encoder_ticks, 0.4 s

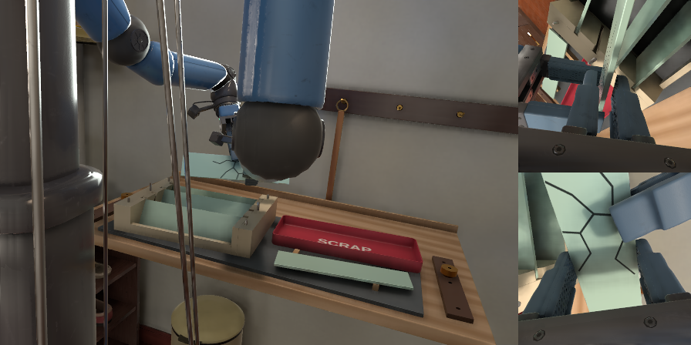R joints -13 -17 106 2 -31 89, 498 -116 156, 82 20 -54, 53 12 84, 60. L joints -22 39 46 31 -102 -49, 509 -74 175, -45 -36 -82, 82 20 -54, 17. Torso joints 817. Base. Camera -401 -285 390, 95 16 -26, 19 -98 9
1900,1849,3250,2065,1695,3059,60,1803,2488,2577,2400,882,1494,17,817,0,0,2048

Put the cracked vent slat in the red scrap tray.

1901,1849,3248,2066,1696,3058,50,1808,2499,2577,2400,871,1497,22,818,0,0,2048
